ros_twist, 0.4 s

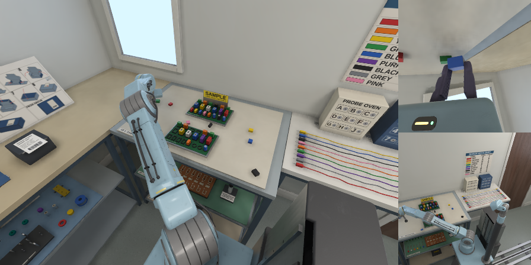R 644 -549 55, 39 -39 -83, 72 70 2, 25. Base. Head -63 43. Camera -22 111 626, 33 -65 -68, -89 -45 0

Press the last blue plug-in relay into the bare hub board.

twist: {linear: {x: -0.089, y: 0.091, z: 0.023}, angular: {x: 0.05, y: 0.11, z: 1.06}}
gripper: {position: 0.000}
cmd_vel: {linear: {x: 0.000, y: 0.000}, angular: {z: 0.000}}
head: {pan: 0.00, tilt: 0.00}
